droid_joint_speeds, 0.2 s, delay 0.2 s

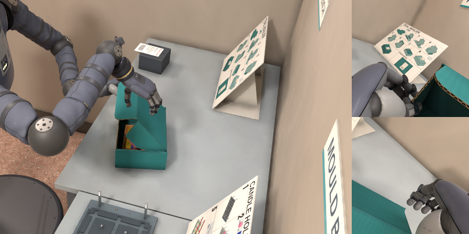R joints 87 44 -75 112 61 -87 72, 553 -147 1001, -2 10 -99, 99 -10 -3, 57, tips 15 11 124, 21 82 126, 4 82 125, -13 83 122, -27 84 109. L joints 37 29 -78 115 -44 -86 155, 543 54 884, 84 -47 -27, -54 -81 -25, 1, tips 19 -40 125, 24 -59 127, 5 -53 126, -10 -43 56, -22 -42 51. Torso joints 630. Base. Camera 467 -1247 1838, 14 77 -62, 99 -9 11

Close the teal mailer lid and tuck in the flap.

[0.07, -0.43, -0.16, -0.17, 0.07, -0.13, 0.13, 0.41, 0.000, 0.000, 0.000, 0.000, 0.000, 0.000, 0.000, 0.000, 0.000, 0.000, 0.000, 0.000, 0.000, 0.000, 0.000, 0.02, -0.01, 0.02, 0.03, 0.03, -0.02, -0.05, 1.00, 0.000, 0.000, 0.000, 0.000, 0.000, 0.000, 0.000, 0.000, 0.000, 0.000, 0.000, 0.000, 0.000, 0.000, 0.000, -0.017, 0.000, 0.000, 0.00]
